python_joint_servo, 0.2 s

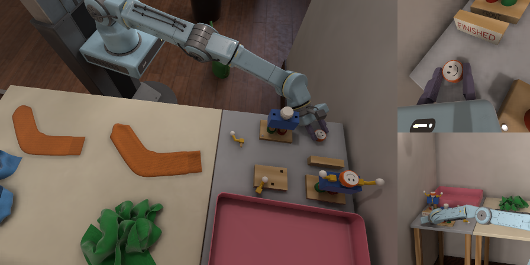R joints 7 88 25 23 100 -42 92, 919 -134 17, 70 -50 -50, -58 -82 0, 40. Torso joints 460. Camera 713 -565 701, -22 38 -90, 91 40 -5
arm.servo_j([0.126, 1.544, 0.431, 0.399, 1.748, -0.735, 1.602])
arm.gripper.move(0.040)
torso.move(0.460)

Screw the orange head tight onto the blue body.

arm.servo_j([0.141, 1.473, 0.422, 0.486, 1.733, -0.730, 1.638])
arm.gripper.move(0.001)
